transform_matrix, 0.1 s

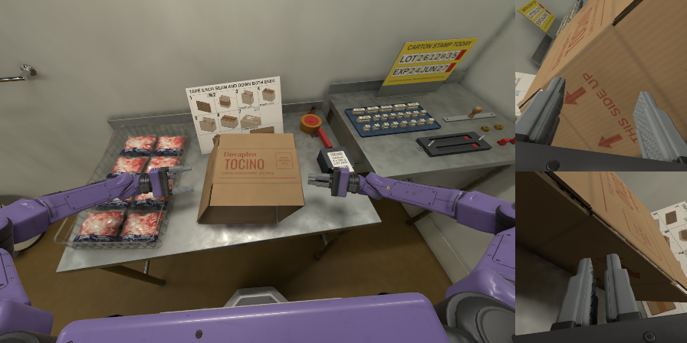R 509 -230 133, 31 93 -18, 57 -4 82, 14. L 537 217 138, 19 -97 -17, -57 4 -82, 68. Base. Head -4 54. Camera 123 -5 733, 59 -4 -81, -7 -100 0
right matrix: -0.756 0.574 0.314 0.509 0.359 -0.038 0.933 -0.230 0.547 0.818 -0.177 0.133; gripper: 0.014
left matrix: -0.799 -0.570 0.192 0.537 -0.257 0.035 -0.966 0.217 0.544 -0.821 -0.175 0.138; gripper: 0.068
base: 0.000 0.000 0.000
head: -0.069 0.944

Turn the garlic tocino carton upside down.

right matrix: -0.757 0.574 0.313 0.511 0.358 -0.037 0.933 -0.208 0.547 0.818 -0.177 0.130
left matrix: -0.801 -0.568 0.190 0.535 -0.256 0.037 -0.966 0.178 0.542 -0.822 -0.175 0.139
